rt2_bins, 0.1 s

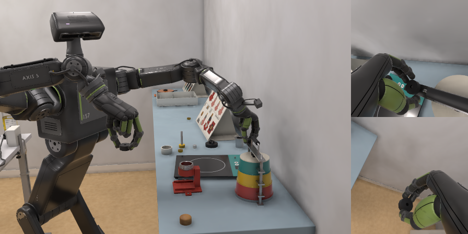R 488 -300 350, 1 0 -100, 94 35 1, 21, tips 16 28 124, 25 63 126, 7 64 126, -11 43 56, -22 42 51. L 593 322 196, -1 1 -100, -21 -98 -1, 32, tips 15 -23 124, 24 -70 125, 6 -70 125, -10 -40 66, -21 -39 59. Base. Camera 1086 -1016 664, -51 82 -26, 85 52 -3

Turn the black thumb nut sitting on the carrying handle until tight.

0 128 128 128 128 128 128 238 128 128 128 128 128 128 128 128 128 128 128 128 128 128 128 129 128 128 128 128 118 189 128 128 128 128 128 128 128 129 128 128 128 128 128 128 128 128 128 128
